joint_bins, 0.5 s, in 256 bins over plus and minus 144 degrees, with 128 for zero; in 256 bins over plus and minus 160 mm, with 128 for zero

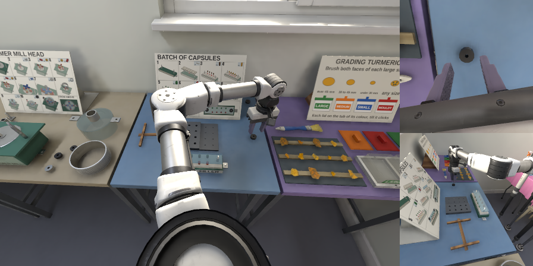R joints -22 92 94 92 88 86 -85, 746 -221 58, 0 0 -100, -26 97 0, 42. Torso joints 616. Base. Camera 248 4 604, 65 3 -76, 5 -100 0

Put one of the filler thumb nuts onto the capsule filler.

128 127 129 128 129 127 136 97 128 128 128 128
